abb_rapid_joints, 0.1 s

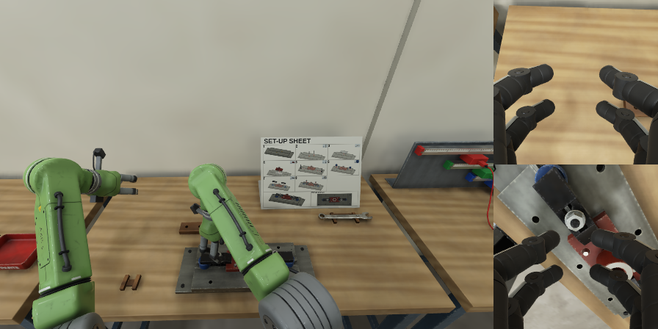R joints -32 17 79 12 56 -146 125, 507 64 125, -4 -6 -100, 82 -58 0, 26, tips 18 -21 147, 18 21 146, -18 21 146, -18 -21 146. L joints 24 -6 94 35 47 -98 100, 651 371 247, 71 0 -71, 0 -100 1, 40, tips 19 28 147, 18 -28 146, -18 -28 146, -18 28 146. Torso joints 720. Base. Camera 122 0 703, 81 -2 -58, -2 -100 0
T_ROB_R: MoveAbsJ [-32.4,16.6,79.0,12.4,56.4,-145.6,125.3], vmax, fine, tool0;
T_ROB_R: g_MoveTo 26.5;
T_ROB_R: Set_thumb [18.2,-21.1,146.8];
T_ROB_R: Set_index [18.4,21.4,146.2];
T_ROB_R: Set_middle [-18.4,20.8,146.4];
T_ROB_R: Set_ring [-18.4,-20.8,146.4];
T_ROB_L: MoveAbsJ [23.9,-5.9,93.9,35.4,46.9,-97.6,99.9], vmax, fine, tool0;
T_ROB_L: g_MoveTo 39.6;
T_ROB_L: Set_thumb [18.6,28.0,146.7];
T_ROB_L: Set_index [18.4,-27.7,146.4];
T_ROB_L: Set_middle [-18.4,-27.8,146.5];
T_ROB_L: Set_ring [-18.4,28.2,146.3];
Set_torso [719.7];
Set_base [0.0,0.0,0.0];

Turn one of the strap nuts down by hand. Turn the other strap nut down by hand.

T_ROB_R: MoveAbsJ [-32.2,16.5,79.5,12.2,57.1,-146.1,124.5], vmax, fine, tool0;
T_ROB_R: g_MoveTo 26.3;
T_ROB_R: Set_thumb [18.2,-21.7,146.9];
T_ROB_R: Set_index [18.4,21.3,146.3];
T_ROB_R: Set_middle [-18.4,20.5,146.5];
T_ROB_R: Set_ring [-18.4,-20.9,146.3];
T_ROB_L: MoveAbsJ [23.9,-6.0,94.0,35.5,46.9,-97.7,99.9], vmax, fine, tool0;
T_ROB_L: g_MoveTo 39.9;
T_ROB_L: Set_thumb [18.6,28.4,146.6];
T_ROB_L: Set_index [18.4,-27.6,146.3];
T_ROB_L: Set_middle [-18.4,-27.8,146.4];
T_ROB_L: Set_ring [-18.4,28.3,146.3];
Set_base [-0.1,0.0,0.0];
